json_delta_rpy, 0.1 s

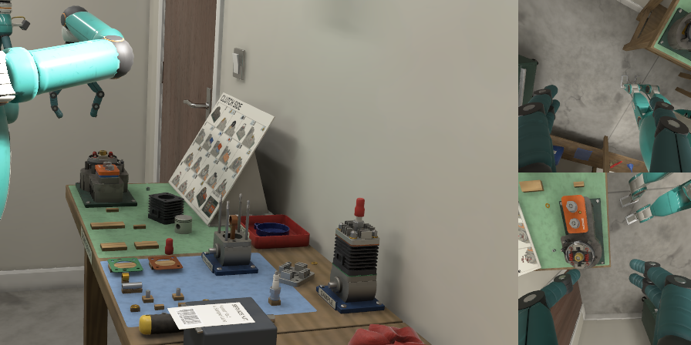R 394 122 217, 1 -1 -100, -94 35 -1, 70, tips 0 -44 144, 12 43 145, -12 43 145. L 308 407 303, 0 0 -100, 0 -100 0, 126, tips 0 75 145, 12 -74 147, -12 -74 147. Base. Camera -516 -1712 544, 63 75 -22, 77 -63 6

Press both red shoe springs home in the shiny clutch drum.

{"done": true}
